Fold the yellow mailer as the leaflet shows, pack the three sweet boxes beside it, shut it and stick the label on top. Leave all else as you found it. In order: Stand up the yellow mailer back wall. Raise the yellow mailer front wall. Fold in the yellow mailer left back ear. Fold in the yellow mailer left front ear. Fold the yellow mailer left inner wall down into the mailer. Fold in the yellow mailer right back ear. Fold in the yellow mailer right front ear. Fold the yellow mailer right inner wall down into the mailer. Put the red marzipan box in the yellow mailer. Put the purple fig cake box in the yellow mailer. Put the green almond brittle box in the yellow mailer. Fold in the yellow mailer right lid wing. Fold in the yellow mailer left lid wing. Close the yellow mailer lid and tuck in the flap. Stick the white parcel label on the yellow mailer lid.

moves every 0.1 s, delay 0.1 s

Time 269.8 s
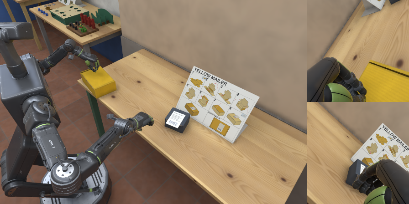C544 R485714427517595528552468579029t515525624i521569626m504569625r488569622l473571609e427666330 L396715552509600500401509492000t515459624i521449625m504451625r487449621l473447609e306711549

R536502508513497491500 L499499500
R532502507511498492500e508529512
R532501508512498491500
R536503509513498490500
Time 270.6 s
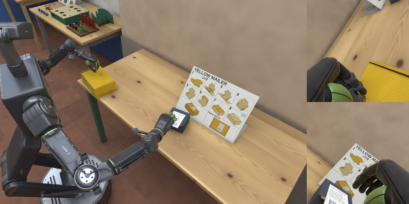C544 R516716435534572561536430562029t515525624i521569626m504569625r488569622l473571609e432695345 L396715552509600501401509492000t515459624i521449625m504451625r487449621l473447609e306710549

hold
hold
R500499500
R500499501
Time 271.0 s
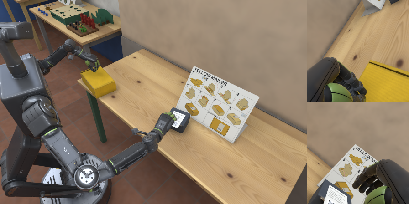C544 R516716435534572561535431563029t515525624i521569626m504569625r488569622l473571609e432695345 L396715552509600501401509492000t515459624i521449625m504451625r487449621l473447609e306710549

hold
hold
R498511501505500497500
R497524500511500493500
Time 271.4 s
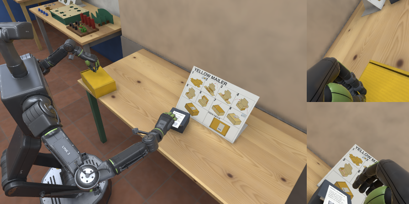C544 R516716435534572561535431563029t515525624i521569626m504569625r488569622l473571609e433695345 L396715552509600501401509492000t515459624i521449625m504451625r487449621l473447609e306710549

R497531500513501492500
R500529501513502493500
R504524507512502494500
R507520514510501494500
